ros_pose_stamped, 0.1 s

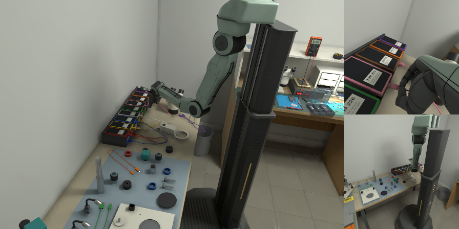R 401 -497 828, 26 -9 -96, -32 -95 0, 0, tips 22 46 128, 25 64 131, 8 54 76, -14 52 68. Base. Camera 456 1127 1745, -11 -85 -52, -99 9 6
pose: {position: {x: 0.4010, y: -0.4969, z: 0.8276}, orientation: {x: 0.978, y: -0.158, z: 0.136, w: 0.022}}
gripper: {position: 0.0000}
thumb: {thumb_x: 0.0217, thumb_y: 0.0462, thumb_z: 0.1282}
index: {index_x: 0.0249, index_y: 0.0640, index_z: 0.1312}
middle: {middle_x: 0.0082, middle_y: 0.0539, middle_z: 0.0758}
ring: {ring_x: -0.0136, ring_y: 0.0516, ring_z: 0.0677}
base: {forward: 0.0000, left: 0.0000, turn_left: 0.000}

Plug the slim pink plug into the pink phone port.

pose: {position: {x: 0.4073, y: -0.4981, z: 0.8265}, orientation: {x: 0.978, y: -0.154, z: 0.138, w: 0.023}}
thumb: {thumb_x: 0.0237, thumb_y: 0.0542, thumb_z: 0.1242}
index: {index_x: 0.0269, index_y: 0.0540, index_z: 0.1262}
middle: {middle_x: 0.0082, middle_y: 0.0539, middle_z: 0.0757}
ring: {ring_x: -0.0136, ring_y: 0.0508, ring_z: 0.0685}
base: {forward: 0.0003, left: 0.0000, turn_left: 0.001}
